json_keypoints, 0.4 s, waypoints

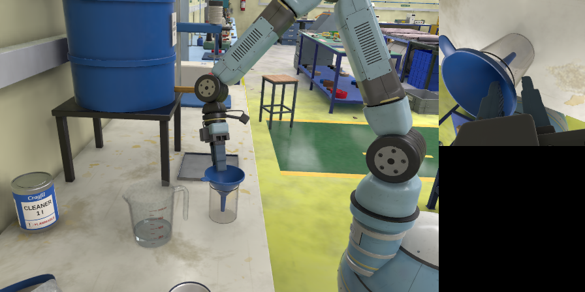R 649 -5 134, -14 40 -91, 29 -86 -42, 25. Camera 636 909 586, 2 -92 -39, -100 -3 3
{"arm": {"points": [666.0, -52.5, 242.8, 642.1, 14.4, 143.5, 655.1, -24.4, 124.5]}}

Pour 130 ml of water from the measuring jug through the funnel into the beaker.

{"arm": {"points": [675.8, -51.8, 272.9, 652.1, 15.0, 173.5, 665.1, -23.8, 154.5]}}
